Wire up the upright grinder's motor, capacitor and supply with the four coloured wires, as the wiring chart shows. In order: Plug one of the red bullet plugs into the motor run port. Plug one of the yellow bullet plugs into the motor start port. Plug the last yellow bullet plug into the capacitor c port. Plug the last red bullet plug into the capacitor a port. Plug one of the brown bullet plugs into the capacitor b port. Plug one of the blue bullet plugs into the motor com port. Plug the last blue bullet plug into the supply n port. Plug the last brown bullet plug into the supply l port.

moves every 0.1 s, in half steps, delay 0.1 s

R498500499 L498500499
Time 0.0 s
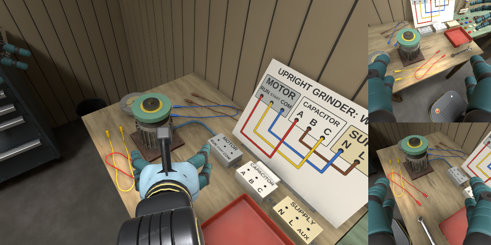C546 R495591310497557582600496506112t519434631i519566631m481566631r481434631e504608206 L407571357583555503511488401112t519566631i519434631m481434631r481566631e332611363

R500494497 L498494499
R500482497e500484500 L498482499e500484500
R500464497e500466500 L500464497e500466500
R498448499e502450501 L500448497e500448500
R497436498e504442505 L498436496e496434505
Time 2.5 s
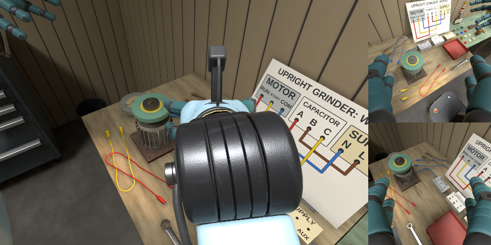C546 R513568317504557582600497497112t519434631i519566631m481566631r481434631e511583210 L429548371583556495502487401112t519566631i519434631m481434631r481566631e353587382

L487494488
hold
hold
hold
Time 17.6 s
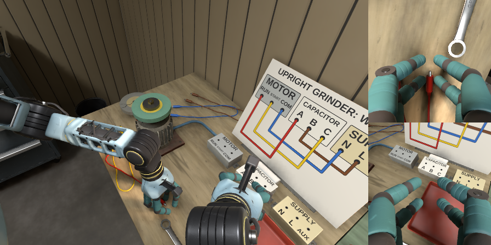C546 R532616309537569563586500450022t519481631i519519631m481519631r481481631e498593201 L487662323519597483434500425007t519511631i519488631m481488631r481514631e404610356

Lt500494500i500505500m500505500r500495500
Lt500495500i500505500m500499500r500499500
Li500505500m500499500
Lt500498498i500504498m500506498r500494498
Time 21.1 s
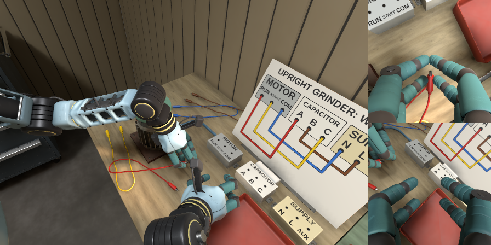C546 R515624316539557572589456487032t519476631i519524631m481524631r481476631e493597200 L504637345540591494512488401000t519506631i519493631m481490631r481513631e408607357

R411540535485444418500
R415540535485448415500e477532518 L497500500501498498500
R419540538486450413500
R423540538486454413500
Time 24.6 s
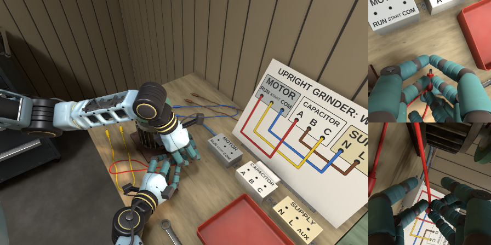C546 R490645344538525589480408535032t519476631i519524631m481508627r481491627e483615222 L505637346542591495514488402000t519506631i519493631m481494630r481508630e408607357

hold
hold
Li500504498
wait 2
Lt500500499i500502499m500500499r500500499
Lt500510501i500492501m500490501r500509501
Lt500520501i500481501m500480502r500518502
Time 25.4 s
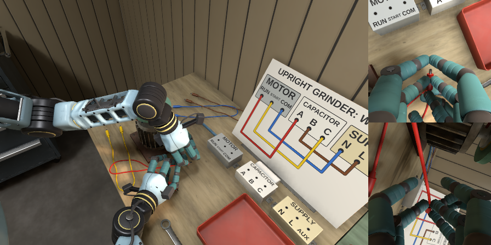C546 R490645344538525589480408535032t519476631i519524631m481508627r481491627e483615222 L505637346541591495514488402000t519507631i519493631m481493630r481509630e408607357

Lt500522500i500478500m500478501r500520501
hold
hold
Lt500502500
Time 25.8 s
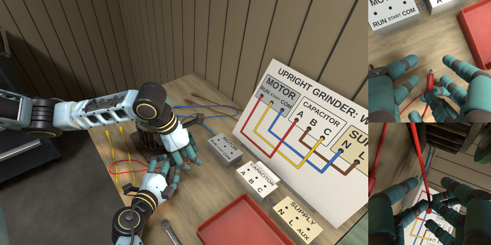C546 R490645344538525589480408535032t519476631i519524631m481508627r481491627e483615222 L505638346541591495514488402041t519529631i519472631m481472631r481528631e408607357

hold
L493488500e500494510
L487468501
L477444501507514500500
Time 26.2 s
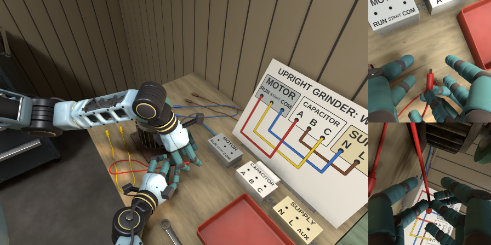C546 R490645344538525589480408535032t519476631i519524631m481508627r481491627e483615222 L504636346541591495514488402044t519530631i519470631m481470631r481530631e408607358

L469422495520540502500
L461416496533564506500
L454422502541582508500
L452434512543590509500
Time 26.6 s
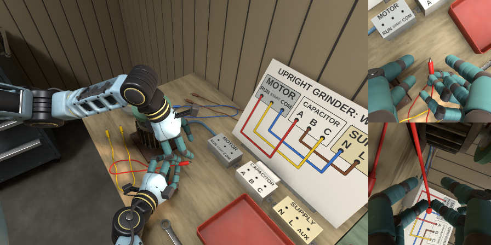C546 R490645344538525589480408535032t519476631i519524631m481508627r481491627e483615222 L498623346539592497485503401044t519530631i519470631m481470631r481530631e408602364

L450446518543596512500
R502498504500500503500 L448456524542598513500
R511496508502500504500 L446464527539598514500
R521492515505504514500 L446470530538598515500
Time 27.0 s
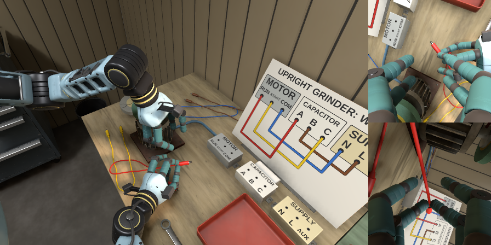C546 R491644345537526589481408534032t519476631i519524631m481508627r481491627e483615222 L490615350533595501435523428044t519530631i519470631m481470631r481530631e406595373

R528488523510506527500 L445476532536598516500
R530484527514510539500 L445480535536598516500
R531480529517512549500 L443484538534598517500
R531478529517514552500 L445488539533600519500
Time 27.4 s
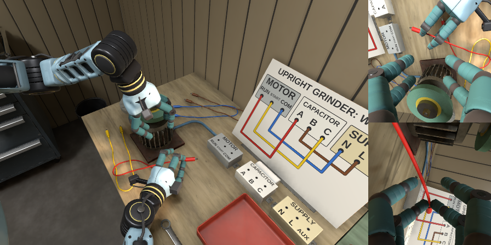C546 R496642349537527589501404528032t519476631i519524631m481508627r481491627e484615225 L481612356526596505406527480044t519530631i519470631m481470631r481530631e401588381

R531478529517516552500 L444492541530600519500
R531478529517516552500 L445496542529600521500
R530478527517516552500e507500527 L444498544526600521500
R527478527517514552500e510500527 L446500545525600523500
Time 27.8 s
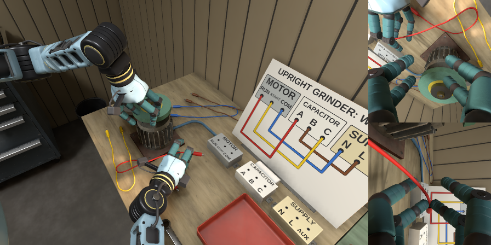C546 R501639354536529589533407517032t519476631i519524631m481508627r481491627e484616229 L471611363519598509409514539044t519530631i519470631m481470631r481530631e394582386

R530478527517516552500e509500529 L446504545522600524500e454462526
R529478528517516552500e505500531 L446508545522600524500
R529478528517516552500e501500533 L445510546521600525500
R529480528517516552500e503500534 L446514547519600526500
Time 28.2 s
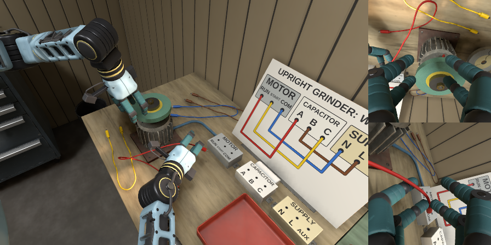C546 R507636359535531588560420504032t519476631i519524631m481508627r481491627e485616234 L462612371513598513446496584044t519530631i519470631m481470631r481530631e386576391

R531480529517518552500e502500536 L446518547517600527500
R532480531515518551500 L448522549515600528500
R532480531515518551500 L448524551513600529500
R535482530515518551500 L448530551512600531500
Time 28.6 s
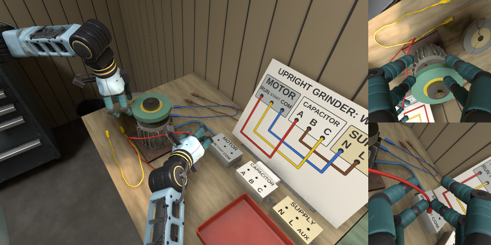C546 R512633365534533588581442490032t519476631i519524631m481508627r481491627e485615240 L453616380506598517504483599044t519530631i519470631m481470631r481530631e378573392

R535482533517518552500 L450534553509598531500
R540484534517520552500 L450540553509598531500
R540484536515520551500 L453546555507598532500
R546488538515520551500 L455558556505600533500
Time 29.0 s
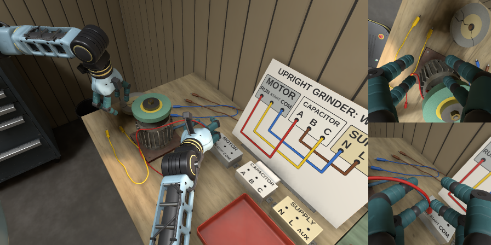C546 R519630371533535587593471476032t519476631i519524631m481508627r481491627e485615248 L445622389498598521560484579044t519530631i519470631m481470631r481530631e370570393

R551490542515518548500 L458570558503600534500
R553496543512516538500 L465580556502586531500
R549500538508510523500 L474584550501562523500
R541502529e524472539 L483576537501536513500
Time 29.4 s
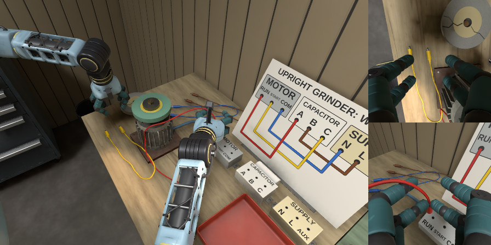C546 R527630379533537587594496467032t519476631i519524631m481508627r481491627e486612258 L438635399492597524592498539044t519530631i519470631m481470631r481530631e367571392

R532504518 L492562524
R520502510 L498540513
R510502503
hold
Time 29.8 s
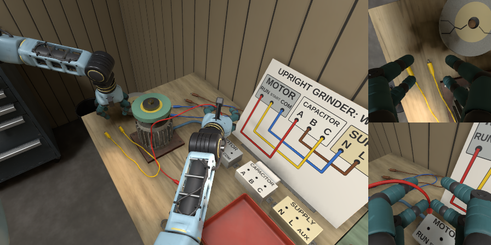C546 R532630382533537587594497466032t519476631i519524631m481508627r481491627e489608261 L437644403491597524595501532044t519530631i519470631m481470631r481530631e367573391

L500500497
hold
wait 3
R499498494 L504498495
hold
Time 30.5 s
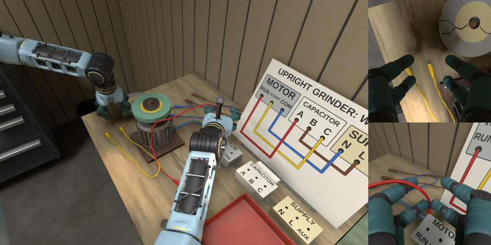C546 R532630382533537587594496466032t519476631i519524631m481508627r481491627e489608261 L437644403492597524595500532044t519530631i519470631m481470631r481530631e367574391

hold
hold
hold
R497508490499500502500
R492518484
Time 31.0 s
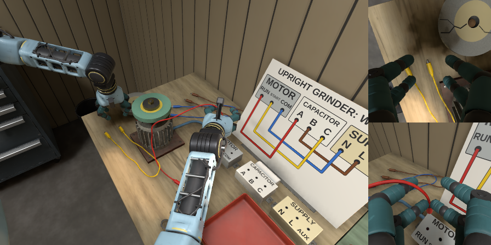C546 R532631382533537587594496466032t519476631i519524631m481508627r481491627e489609260 L438644403492597524595500532044t519530631i519470631m481470631r481530631e368574391

R489528477
R489528477499500502500
R491530481
R494530488
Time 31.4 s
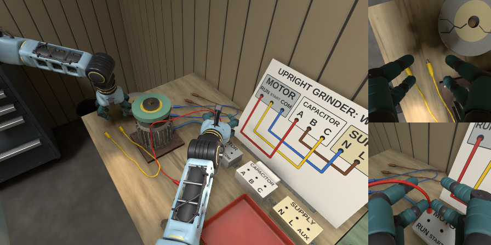C546 R530635378533538587594497466032t519476631i519524631m481508627r481491627e488611258 L438644403492597524595500532044t519530631i519470631m481470631r481530631e368574391

R497530493
R498530496
R500526497
R498522496
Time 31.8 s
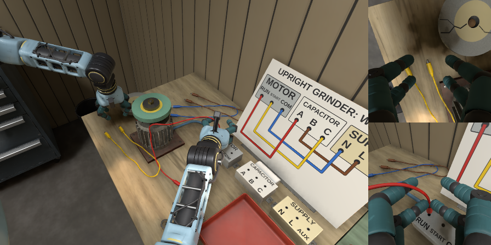C546 R530641378532538587594497466032t519476631i519524631m481508627r481491627e487611258 L438644403492597524595500532044t519530631i519470631m481470631r481530631e368574391

hold
R500506497
L500498497
hold
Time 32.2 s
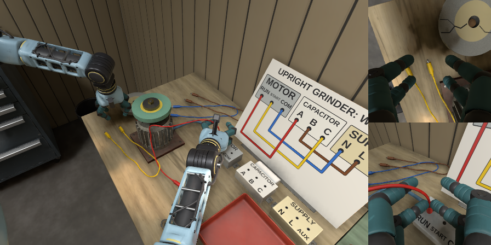C546 R530642378533538587594497466032t519476631i519524631m481508627r481491627e486611258 L438644403492597524595500532044t519530631i519470631m481470631r481530631e368574391

hold
hold
R500506497
R500512497
R501516498
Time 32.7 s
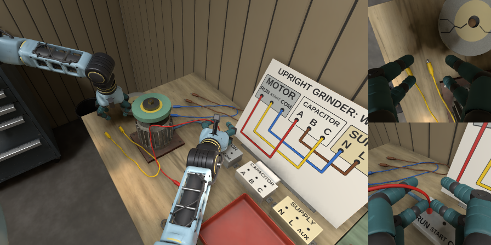C546 R530642378533538587594497466032t519476631i519524631m481508627r481491627e486611258 L438644403492597524595500532044t519530631i519470631m481470631r481530631e368574391

R501520498
R501520498
R501524498
hold
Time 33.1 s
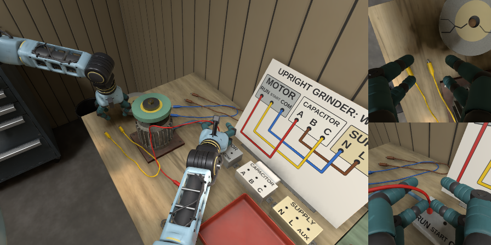C546 R530643378533537587594497466032t519476631i519524631m481508627r481492627e486611259 L437644402492597524595500532044t519530631i519470631m481470631r481530631e368574391

hold
hold
R500508497t500505500i500495500m500509504r500491504 L500508500500492500500t500494500i500505500m500506500r500494500
R501502498t500507499i500491498m500500502r500500502 L499518502500482500500t500488500i500511500m500512500r500488500
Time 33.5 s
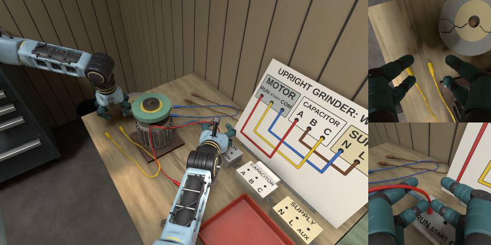C546 R530644378533537587594497466031t519476631i519524631m481508627r481492627e486611259 L438644402492597524595500532044t519530631i519470631m481470631r481530631e368574391

Rt500506498 L498530503500466500500t500488500i500511500m500512500r500488500
R501496498t500501500i500499500m500508502r500492502 L496538502500456500500t500499500i500502500m500501500r500498500
R495494486m500509502r500491502 L492544501500458500500t500496498i500507498m500507498r500493498
R488494472m500510502r500491502 L493548500502466501500t500497500i500504500m500504500r500496500
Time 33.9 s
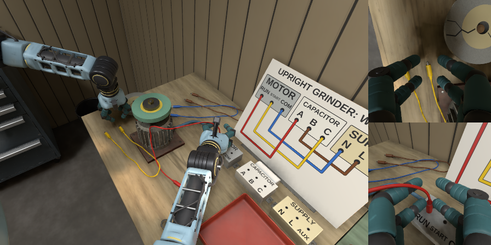C546 R530645378532538586594497466019t519482630i519517630m481515630r481485630e486611259 L437650403487597522587500550026t519520631i519479631m481479631r481520631e371577391

R482492453m500503501r500497501 L492548501503480500500r500496500
R477492439 L496546499t500501501i500500501m500499501r500501501
R479492440r500501500 L496538499t500498499i500504499m500505499r500495499
R481494447 L497532500t500499500i500499500m500500501r500501500
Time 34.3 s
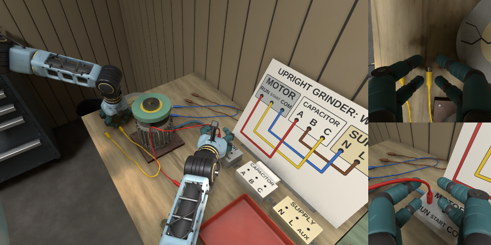C546 R527644371533538586594497466022t519481631i519519631m481520631r481480631e483615249 L436658404484597521580500560019t519517631i519483631m481483631r481516631e372580390

R485496462 L497524500t500496499i500504499m500505499r500495499
R490498473e503502472 L500516500t500496499i500506498m500506498r500494498
R494498484r500501500e506498485 L498508499500500500500t500501501i500500501m500499500r500501501
Re507498493
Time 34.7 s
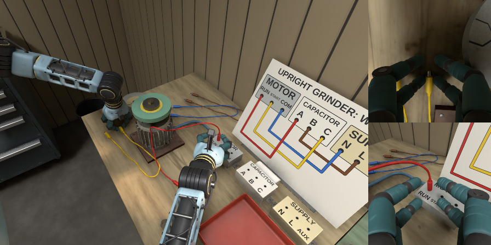C546 R525643364533538586594497466022t519481631i519519631m481520631r481480631e483616244 L436662404484597521580500560010t519513630i519487629m481488630r481512630e373581389

Lm500495501r500505501
Lt500501500r500505501
Lm500495501r500505501
Lm500495502r500505502
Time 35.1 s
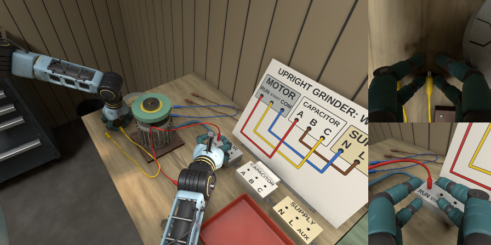C546 R525643364533538587594497466022t519481631i519519631m481520631r481481631e483616243 L436662404485597521580500560016t519516631i519484631m481486630r481514630e373581389

Lr500505502
R491498496502500504500t500495500i500505501m500504500r500495500 Lt500495500i500505500m500502501r500498501
R470494491504498515500 Lm500503501r500496501
R442490481509498531500 Lt500495500i500505500m500504500
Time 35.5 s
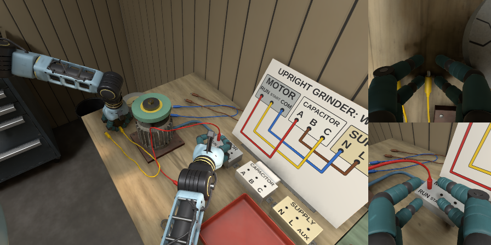C546 R524643364532538587594499466026t519478631i519521631m481521631r481479631e483617243 L436662404485597521580500560012t519514631i519486631m481485631r481515631e373581389

R411486470515498551500i500502500 L498504499t500495500i500505500m500505500r500494500
R386482460517498569500 Lt500495500i500505500m500506500r500494500
R371478454518496582500 Lt500495500i500505500m500501500r500496500
R366476450516496590500e466506434 Lt500499500i500502500m500503499r500497499
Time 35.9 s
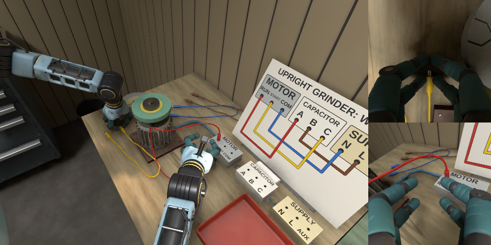C546 R509641359520539590590529468031t519476631i519523631m481524631r481476631e477619234 L436661404485597521580499560000t519507631i519492631m481488632r481512632e373581389

R365478452513496595500e467504439 Lt500497498i500505497m500507497r500492496
R366480457507496596500e465502450 Li500506497m500509497r500490496
R368482464502494597500 Lt500497498i500506497m500508497
R377486476498494592500 Lt500499499i500503498m500505498r500494498
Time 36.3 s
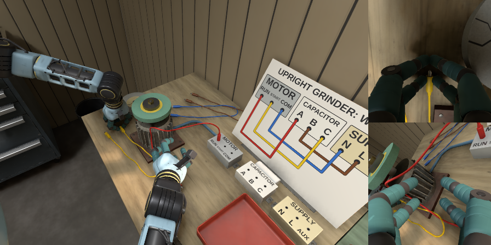C546 R486637351497537593562573472032t519476631i519524631m481524631r481476631e470620224 L436662404485597521580500560000t519506630i519494631m481489631r481511631e373581389

R395490488495494583500
R419498503495494565500
R444504516495496545500 Li500503499
R466506520496496526500
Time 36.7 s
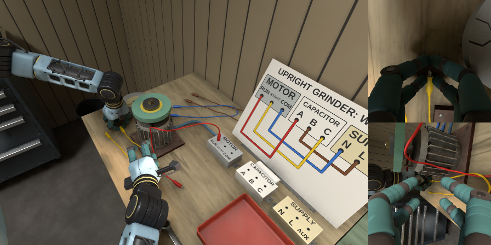C546 R469636349478534591524593471032t519476631i519524631m481524631r481476631e464621225 L436662404485597521580500560000t519507630i519494630m481489631r481511631e373581389

R482504514
hold
hold
hold
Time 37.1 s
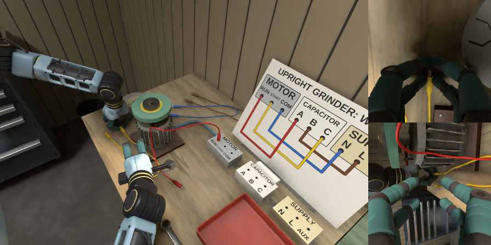C546 R465637352474534591517594470032t519476631i519524631m481524631r481476631e464621227 L436662404485597521580500560000t519507630i519494630m481489631r481511631e373581389

L497502498
L497500498
hold
L497496498
L497494498
L497490498
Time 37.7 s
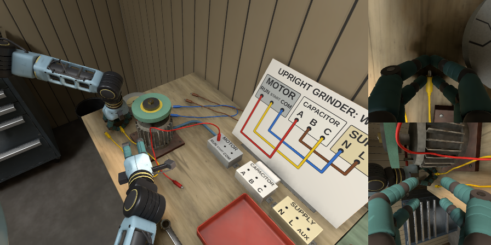C546 R465637352474534591517594470032t519476631i519524631m481524631r481476631e464621227 L436661404485597521580500560000t519507630i519494630m481488631r481511631e373581389

L498484496
L498480496
L496476495
L496472495
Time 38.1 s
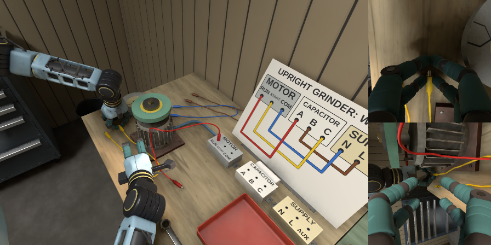C546 R465637352474534591517594470032t519476631i519524631m481524631r481476631e464621227 L435659404484597521580500560000t519507630i519494630m481488631r481511631e372580389

L495466494
L495458494
R498500499 L494450491
L496440485500498500500e490476507
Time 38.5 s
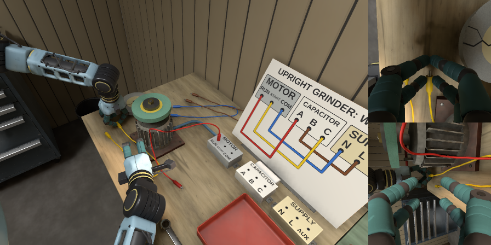C546 R465637352474534591517594470032t519476631i519524631m481524631r481476631e464621227 L435652403485597521580499560000t519507630i519494630m481488631r481511631e370578390

R499500502 L503426465498486496500e491472509
R498500503 L512418442494472491500
R496502505 L525430410492452484500
R496502505 L536452385488438482500
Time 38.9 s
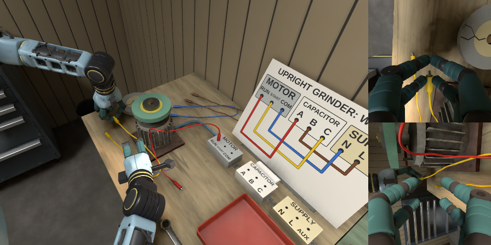C546 R465637353474534590517594470032t519476631i519524631m481524631r481476631e464621228 L436640395487598517571497570000t519507630i519494630m481489631r481511631e368574391

R498502506 L545480369487428481500
R499502504 L547498366486426482500
R499502504 L544508377486432485500
R498502503 L537510394487444488500
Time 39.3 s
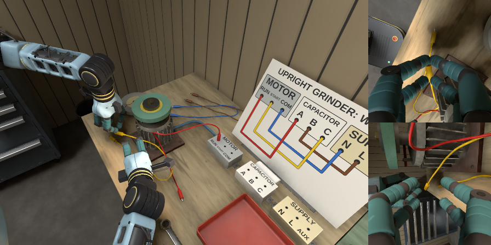C546 R465638354474534591517594470032t519476631i519524631m481524631r481476631e463622229 L444638374493600507537497593000t519507630i519494630m481492630r481507630e374579390

L528510417489460492500
R497500500 L519508440492472494500t500497501i500502501m500502501r500498501
L511504464
Lr500497501
